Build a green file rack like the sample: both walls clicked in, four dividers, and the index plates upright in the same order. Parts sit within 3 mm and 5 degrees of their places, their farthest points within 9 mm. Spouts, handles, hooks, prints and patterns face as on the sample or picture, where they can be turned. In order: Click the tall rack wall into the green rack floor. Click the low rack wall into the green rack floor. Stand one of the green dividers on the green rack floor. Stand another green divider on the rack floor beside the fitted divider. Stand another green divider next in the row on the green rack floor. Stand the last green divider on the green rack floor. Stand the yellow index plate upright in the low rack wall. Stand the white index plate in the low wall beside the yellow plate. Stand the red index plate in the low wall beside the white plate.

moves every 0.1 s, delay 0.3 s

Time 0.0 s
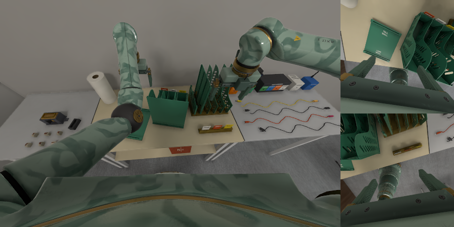C556 R556587327500600500600500501110e616533287 L461597362500600501600500500110e467571295 E499556

hold
L500498501
L500494504503499500500
R500499499 L501486510506498500500
L502477516509498500500e490496506
L504469521513497500500e484496508
L506463522515497500500e481495509
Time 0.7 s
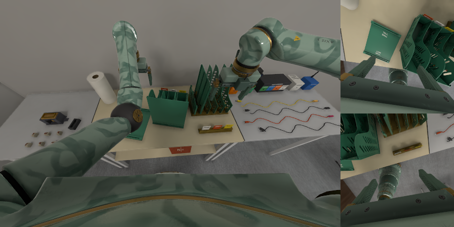C556 R556588327500600500600500501110e616533287 L461595363500600504600500501110e466571295 E499556

L510459522516497499500e478493511
L515458520517498498500e476492511
L520460516516500498500e473490511
L523467509513502498500e471489510
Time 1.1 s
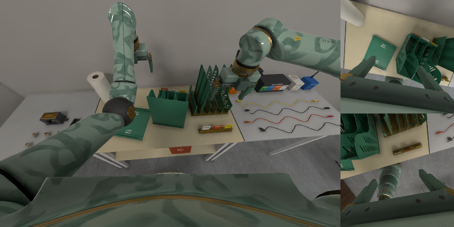C556 R556587327500600500600500501110e616533287 L463581372499597523600499506110e461569299 E499556

L524477503510502499500e469488509
L523489497506502499500e468487508
L520502491e467487506
L514514486498501499500e468489504
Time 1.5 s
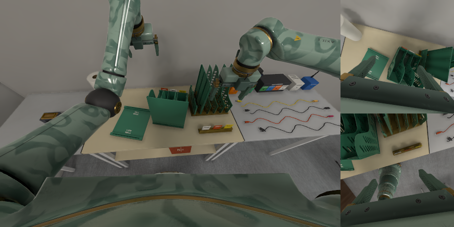C556 R556587327500600500600500501110e616533287 L473565378501590544600496505110e449564304 E499556

L507523483494500499500e469488503
L501528481492498500500e471487502
L495530481491496500500e474488500
L491529481490495500500e477490499
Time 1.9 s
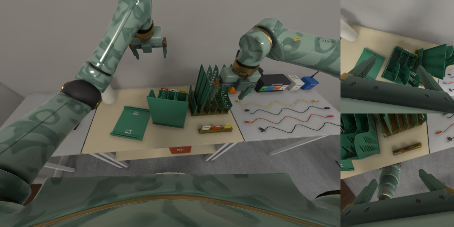C556 R556587327500600500600500501110e616533287 L480568374502589545600496503110e436559307 E499556

L489526482490495501500e482491499
L490521486492496501500e486495498
L492514490495497500500e490496499
L496507494497498500500
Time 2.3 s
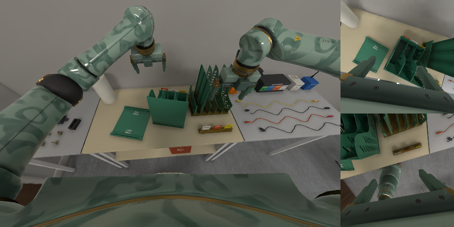C556 R556587327500600500600500501110e616533287 L477582366498595533599498510110e424554307 E499556

L498501497
hold
hold
hold
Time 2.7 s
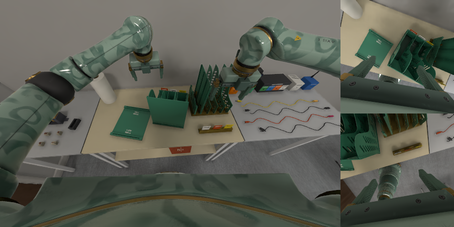C556 R556587327500600500600500501110e617533287 L475587362496597526599500515110e420552306 E499556

B501497500
B504492499
B508484497
R502501501 B512477496
B516470495
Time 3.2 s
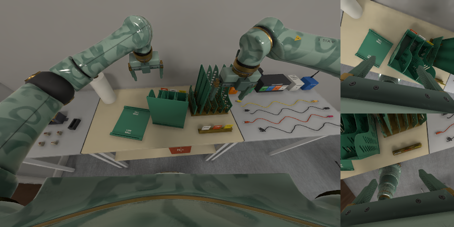C556 R557587327500600500600500501110e617533287 L475587362496597526599500514110e420552306 E499556

L502500501 B519464494
B521459493
B523455493
B524452492
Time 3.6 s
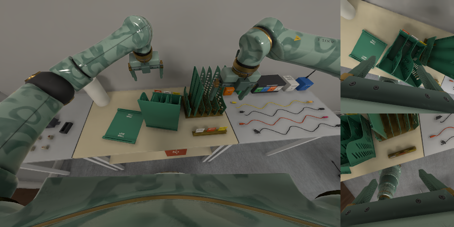C556 R556587327500600500600500501110e614533286 L475587362496597526599500514110e417552305 E499556

B524451492
B525451492
B525452492
B524454492
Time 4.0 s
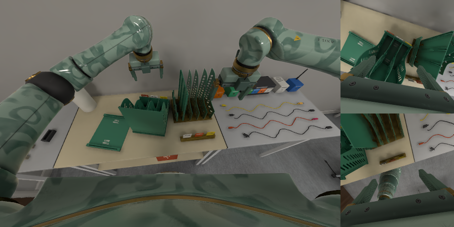C556 R556587327500600500600500501110e613533286 L475587362496597526599500514110e416552305 E499556

B522457493
B519462494
B516467495
B513474496
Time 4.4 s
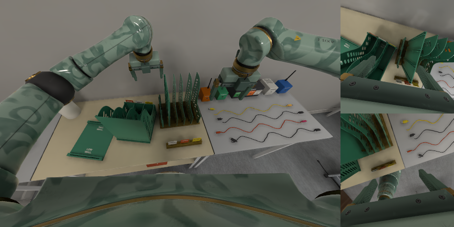C556 R556587327500600500600500501110e614533286 L475587362496597526599500514110e417552305 E499556

B510480497
B507488498
hold
hold
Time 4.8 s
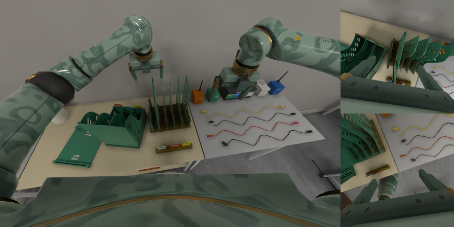C556 R556587327500600500600500501110e615533286 L474587362496597526599500515110e418552306 E499556

hold
hold
hold
hold
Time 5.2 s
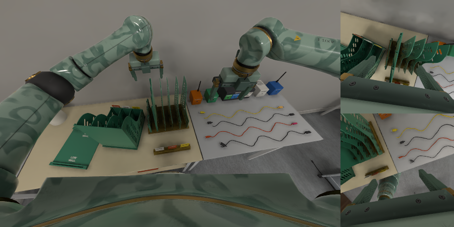C556 R556587327500600500600500501110e617533287 L475587362496597526599500515110e420552306 E499556

hold
hold
hold
hold
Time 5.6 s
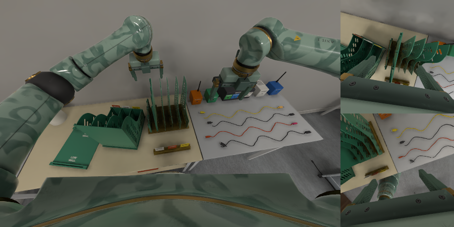C556 R556587327500600500600500501110e616533287 L475587362496597526599500514110e419552306 E499556

E502500
E519496
E548490
E581483
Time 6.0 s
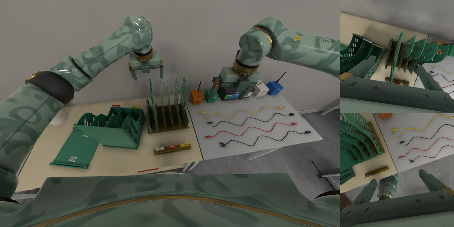C556 R556587327500600500600500501110e616533287 L475587362496597526599500514110e419552306 E499556

E604478
E610477
E596480
E566486
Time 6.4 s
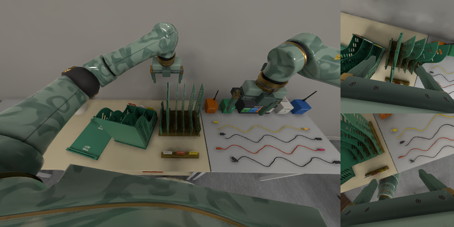C553 R576588311500600500598500478110e626534258 L505588363502597526600500492110e438553321 E512553

hold
hold
hold
hold
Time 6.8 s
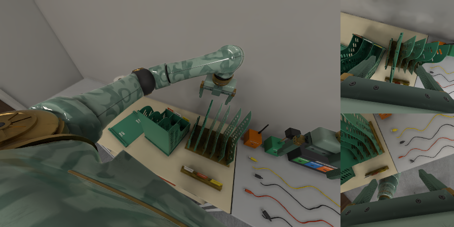C548 R601590274500600500582500443110e627535207 L555589350512597523589500455110e477555336 E534548

hold
hold
L500491500
L500482500500500500469
L500478499
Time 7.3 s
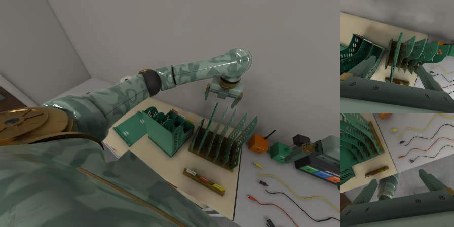C548 R602590271500600500580500441110e626535203 L558589348513597523588500452110e480555337 E536548

L500484498500500500460
L500512499500500500460
L500541499500500500460
L500550500500500500487
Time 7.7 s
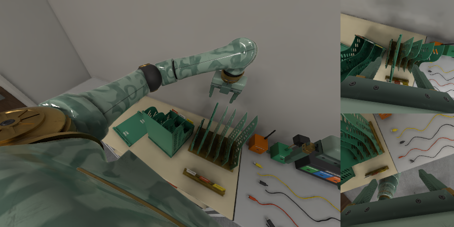C548 R602590271500600500580500441110e626535203 L558582348513596523588500452070e481550337 E536548

L500544500
L499532499
L499520499
L500510500
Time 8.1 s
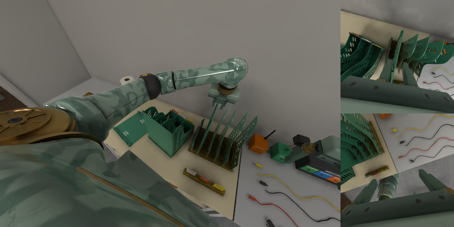C548 R602590271500600500580500441110e626535203 L558598348512597523588500452028e480558336 E536548

hold
hold
hold
hold
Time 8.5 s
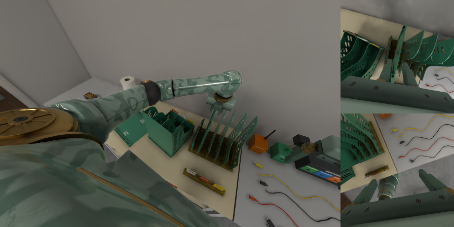C548 R602590271500600500580500441110e626535203 L558606348513597523588500452028e479564334 E536548

hold
L499498500
hold
L499499499
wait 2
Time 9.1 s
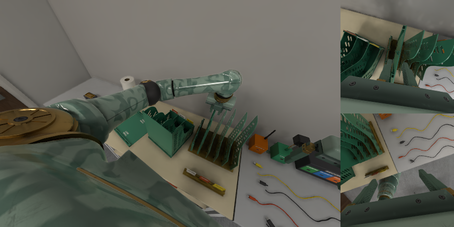C548 R602590271500600500580500441110e626535203 L558606348513597523588500452028e479564334 E536548

L500507500
L501516500e500512495
L501523500
L500526500
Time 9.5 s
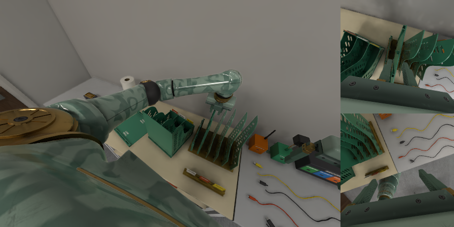C548 R602590271500600500580500441110e626535203 L558606348513596523588500452028e479564334 E536548

L499522500
L499516499
L499509499
hold
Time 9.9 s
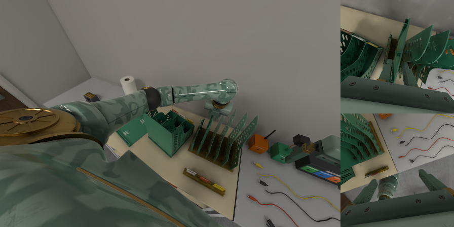C548 R602590271500600500580500441110e626535203 L559616348512597523588500452028e479569332 E536548

hold
L500499500500500499472
hold
hold
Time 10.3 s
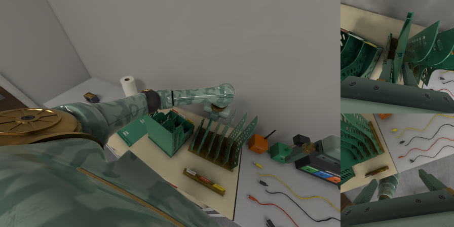C548 R602590271500600500580500441110e626535203 L558620348513597523588500452028e479571331 E536548

hold
L500498500
L500492500
L500483500
L499473500
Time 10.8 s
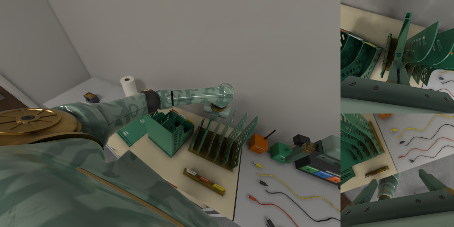C548 R602590271500600500580500441110e626535203 L559620348513596523588499452003e478571331 E536548

L499465499
L500463499
L500465500
L500472500
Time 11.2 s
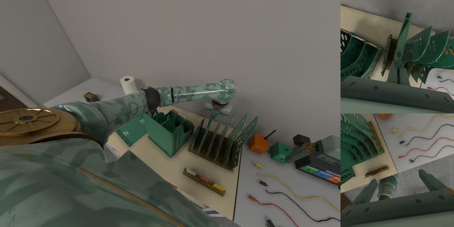C548 R602590271500600500580500441110e626535203 L558613348513597523588499452003e479568332 E536548

L500481499
L500489499
hold
hold
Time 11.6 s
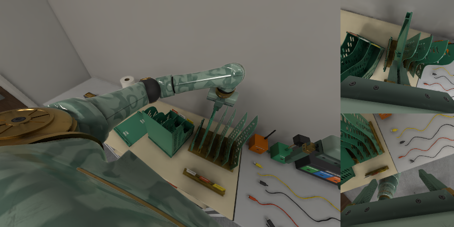C548 R602590271500600500580500441110e626535203 L558599348513597523588499452003e480561335 E536548

hold
hold
L498489500500499500500
L496477502
L489464506500497500500
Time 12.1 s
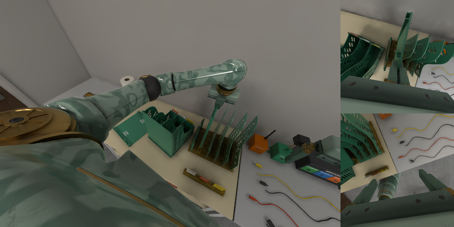C548 R602590271500600500580500441110e626535203 L558597348513596523588499452003e480559335 E536548

L481456510500495500500
L471454517501492500500
L463455524501488500500
L458459530500484500500e470471510
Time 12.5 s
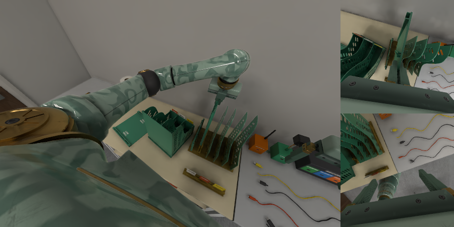C548 R602590271500600500580500441110e626535203 L556588349512597523589499454003e479553338 E536548

L456464534500482500500e470476507
L454468536501480500500
L453471536501479500500
L450475535501477500500
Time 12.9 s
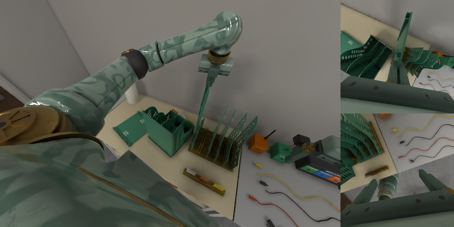C548 R602590271500600500580500441110e626535203 L541569359508597524595500470003e468540343 E536548

L448476534501476500500
L446477530500476500500e472485498
L445479526500475500500e472482496
L442480522501475500500e468476493
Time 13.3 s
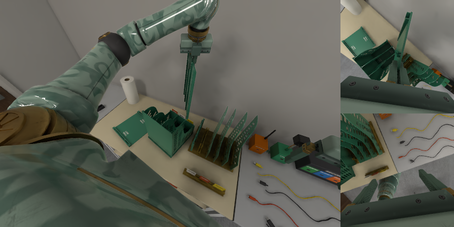C548 R602590271500600500580500441110e626535203 L521557375500597526600500502003e455529344 E536548

L440482518501476500500e465478490
L438485515500478500500e466482489
L438491513500480500500e468490490
L438501514500481500500
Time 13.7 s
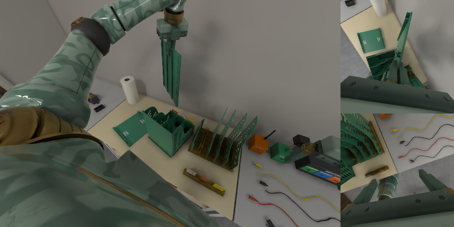C548 R602590271500600500580500441110e626535203 L497548387490597524592500539003e442521342 E536548

L441512515500484501500
L449527515500490501500
L461541513500496500500
L475552509
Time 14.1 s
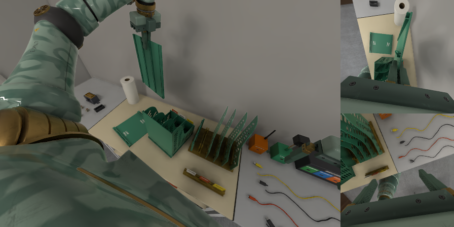C548 R602590271500600500580500441110e626535203 L470545395484597520575499566003e427517338 E536548

L487559505500500501500
L495561501
L500562499
L501563499
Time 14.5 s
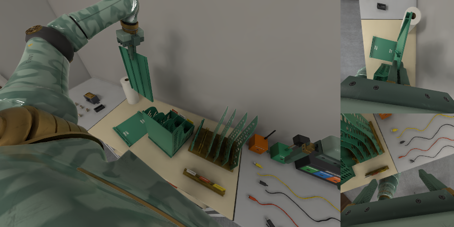C548 R602590271500600500580500441110e626535203 L452563401482597518568499573003e417527336 E536548

L501563499
L501558499
L502551498
L502538498
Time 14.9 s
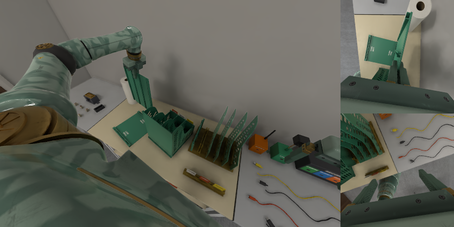C548 R602590271500600500580500441110e626535203 L450591402481596519568499573003e414536335 E536548

L502525498
L502512498
hold
hold
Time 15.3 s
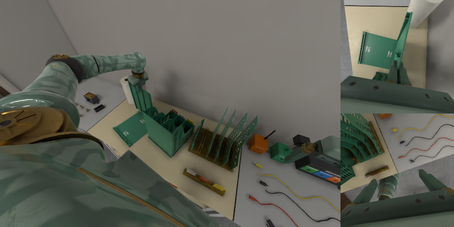C548 R602590271500600500580500441110e626535203 L450613402481596518568500573003e416543336 E536548

hold
hold
hold
L501499499
hold
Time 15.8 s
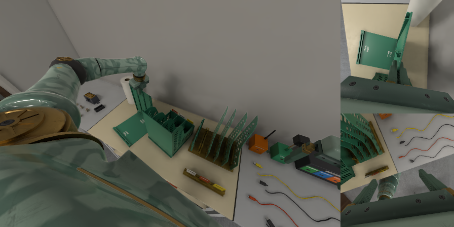C548 R602590271500600500580500441110e626535203 L450616401481596518569500573003e417545336 E536548

hold
L500498500
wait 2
L499501500
L498503500
L498504500
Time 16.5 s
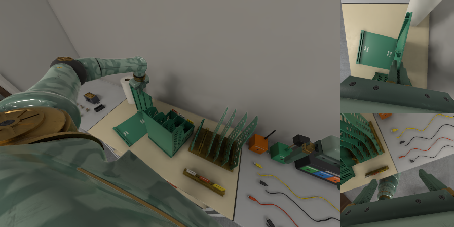C548 R602590271500600500580500441110e626535203 L451616402481596518569500573003e417545336 E536548

L499503501
L499504500
L500504499
L500505499
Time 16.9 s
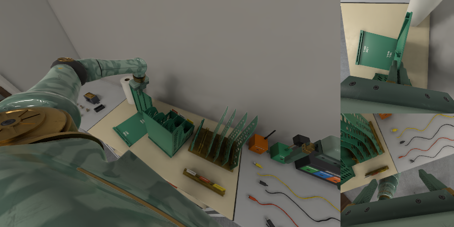C548 R602590271500600500580500441110e626535203 L450618402481596518569500573003e417545336 E536548

L500506500
L499507500
L499508500
L499511500
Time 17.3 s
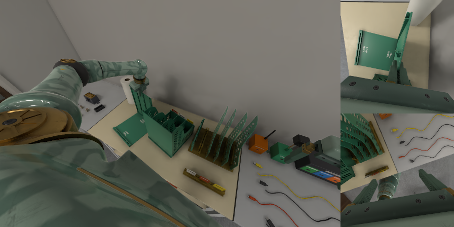C548 R602590271500600500580500441110e626535203 L450621402481596518569500573003e418546337 E536548

L499513501500500500500
L499510501
L499504500
L500499500
